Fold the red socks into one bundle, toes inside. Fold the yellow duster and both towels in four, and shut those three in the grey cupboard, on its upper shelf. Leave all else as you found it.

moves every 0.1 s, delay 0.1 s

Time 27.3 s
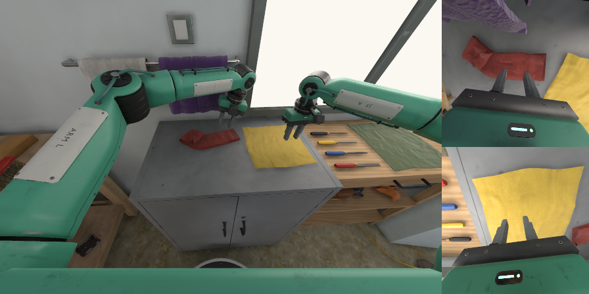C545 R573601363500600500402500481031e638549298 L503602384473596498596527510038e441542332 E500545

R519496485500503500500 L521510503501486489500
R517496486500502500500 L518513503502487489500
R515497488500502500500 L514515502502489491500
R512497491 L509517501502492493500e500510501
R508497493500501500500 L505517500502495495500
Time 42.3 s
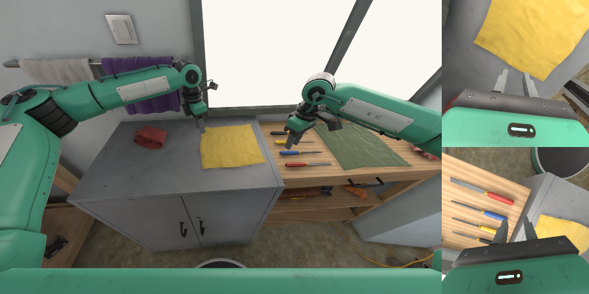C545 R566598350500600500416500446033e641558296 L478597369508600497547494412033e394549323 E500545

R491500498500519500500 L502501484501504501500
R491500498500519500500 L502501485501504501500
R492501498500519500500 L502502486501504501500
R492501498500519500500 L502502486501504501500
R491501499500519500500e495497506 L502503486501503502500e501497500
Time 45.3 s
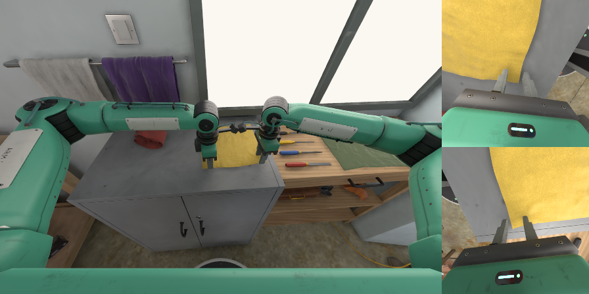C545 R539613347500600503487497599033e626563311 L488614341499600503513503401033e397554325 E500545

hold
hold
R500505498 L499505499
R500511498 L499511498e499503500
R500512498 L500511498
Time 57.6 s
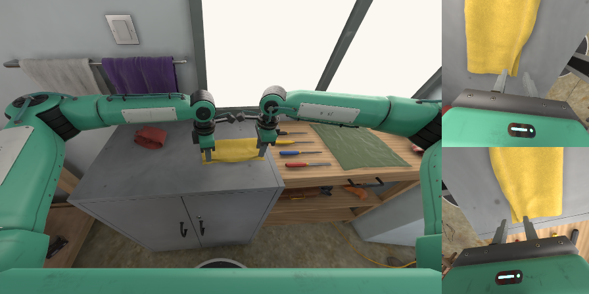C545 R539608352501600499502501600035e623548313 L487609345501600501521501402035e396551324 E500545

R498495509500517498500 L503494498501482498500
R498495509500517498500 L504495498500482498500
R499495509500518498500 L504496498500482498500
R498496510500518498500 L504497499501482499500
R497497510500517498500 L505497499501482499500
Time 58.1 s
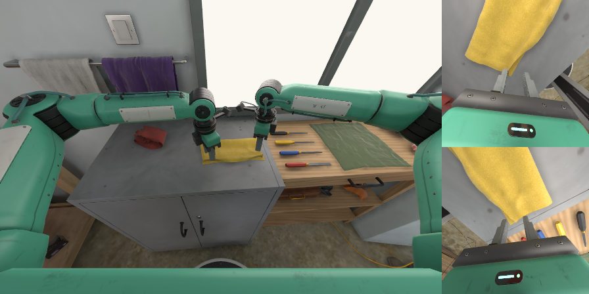C545 R538605357504600498535501594035e619547315 L489607345504600503553500415035e396551324 E500545

R498498510500517498500 L505498499501483498500
R497498510499518498500e488496507 L505498499501483498500
R495499512498518498503 L506499500502482498503
R493499514498517498500 L508499500503483498500e506495502
R490500515498517498500 L509500500503483498500e509496503
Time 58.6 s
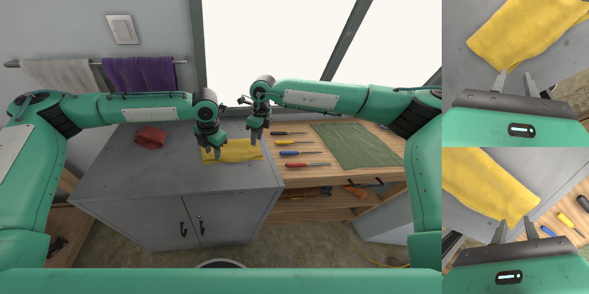C545 R536605364506600493564501577038e613545319 L492606345505600507578500438038e398550325 E500545

R487499516498517497500 L511499501503482499500
R484500516498517497500 L513499502503483499500
R482500516498517498500 L513500502503483498500
R481500513498517498500 L514500502503483498500
R480500509497517498500 L515500502504483498500
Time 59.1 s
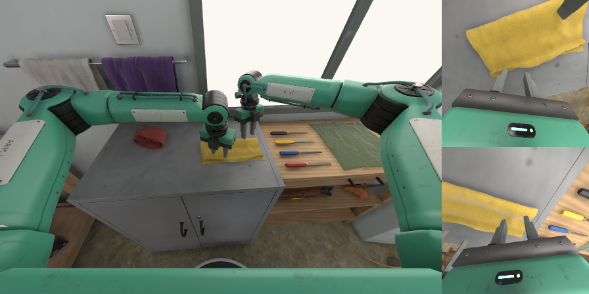C545 R528605373507599486585501552038e601545325 L499607346505599515594501466038e404548327 E500545

R479502505497517498500 L516501502504483498500
R477504501497517498500 L517503504503482499500
R476506498498516498500 L517507506503483500500
R476509496498515499500 L517510507503485500500e525502506
R479510496498513500500 L515510506503488500500e521503505
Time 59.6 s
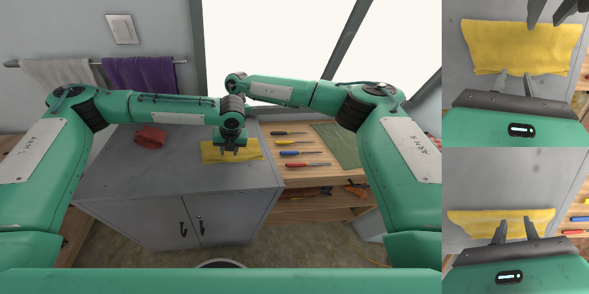C545 R516608374505598479597500523038e588547329 L508609349500598522600500498038e414549330 E500545

R483508496498510500500 L512507505502491500500e515502503
R489505496499506500500 L507505502501494500500e511504502
Le505504501
hold
R500499499
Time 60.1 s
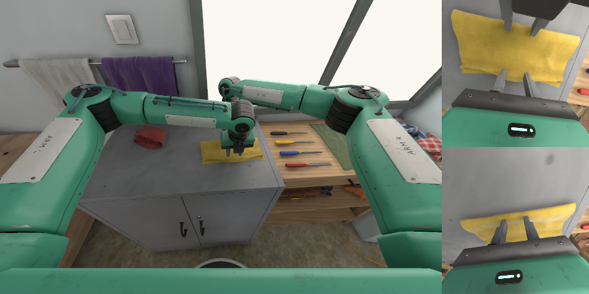C545 R510611373502597476599500511038e583550331 L512612351497597524599501511038e422549331 E500545

hold
R501502497499500500500 L501503500501500500500
R502506491497500499500 L502508501503500500500
R503510490497500499500 L502511501503500500500
R502511493 L500510500502500500500
R501509496 L500507499
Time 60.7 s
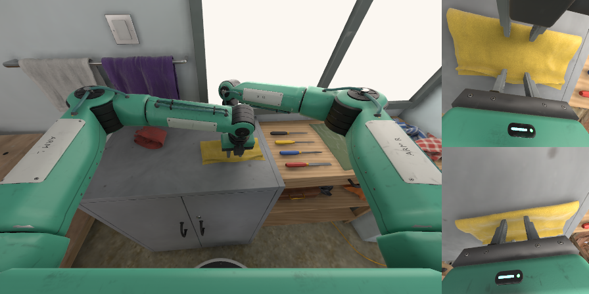C545 R510614371503596473599500511038e584551331 L513615352497596527599500511038e423551332 E500545

R500505498 L500505499
R499503499 L500503499
hold
hold
R500502499500500500495 L500502499500500500495
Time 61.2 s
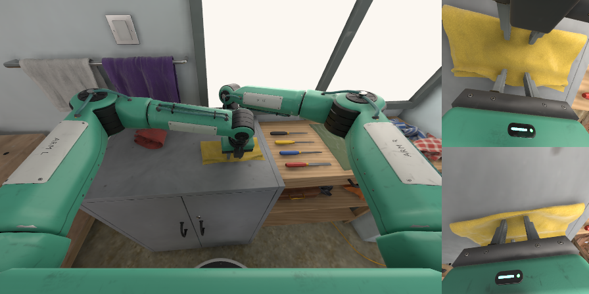C545 R511616370503596473599500511038e584553331 L513618352497596528599500511038e423552332 E500545

hold
R500502499500500500497 L500502499500500500497
hold
R500502499500500500496 L499502499499500500495
hold
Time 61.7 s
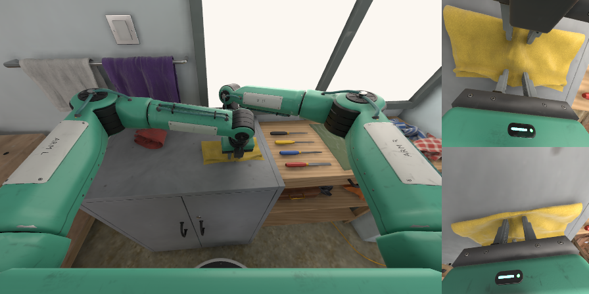C545 R511616371503596473599500511030e584553331 L513618352497596528599500511031e423552332 E500545

hold
R500501499500500500495 L500502499500500500495
hold
R500502499500500500497 L500502499500500500497
hold
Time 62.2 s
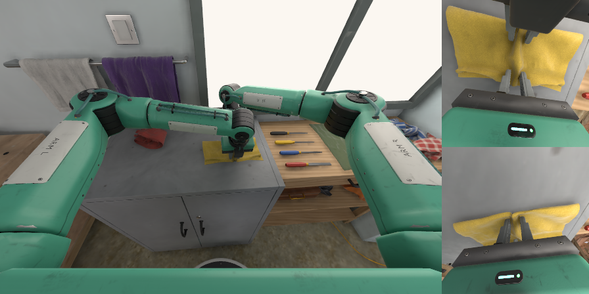C545 R511616370503596473599500511021e584553331 L513617352497596528599500511021e423552332 E500545

R500501499500500500495 L500502499500500500496
hold
R500502499500500500496 L499502499500500500496
hold
R500502499500500500497 L499502499500500500497
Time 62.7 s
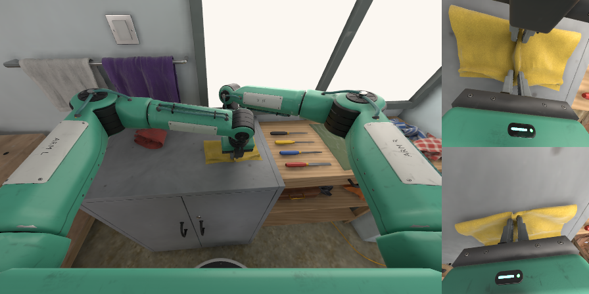C545 R511616370503596473599500511010e584553331 L513617352497596528599500511011e423552332 E500545

hold
L500502499499500500497
hold
R500502499499500500497 L499502499500500500500
R500502499500500500505
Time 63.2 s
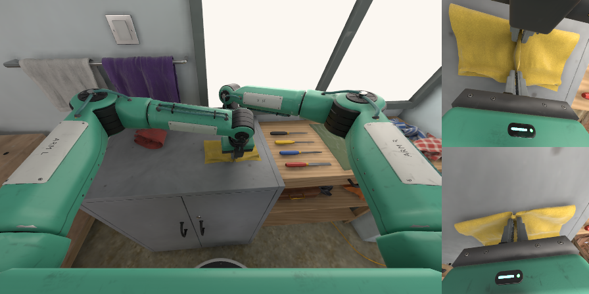C545 R511616370503596473599500511008e584553331 L513618352497596527599500511004e423552332 E500545

R500502499500500500505 L499502499500500500497
hold
hold
L499502499500500500505
hold
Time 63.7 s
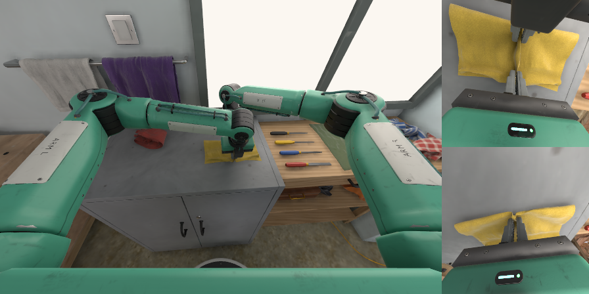C545 R511616370503596473599500511007e584553331 L513618352497596528599500511003e423552332 E500545

hold
R500492499 L499492499
R500481499 L499481499e500488499
R500468499 L500469499e499481498
R500460498 L500461498
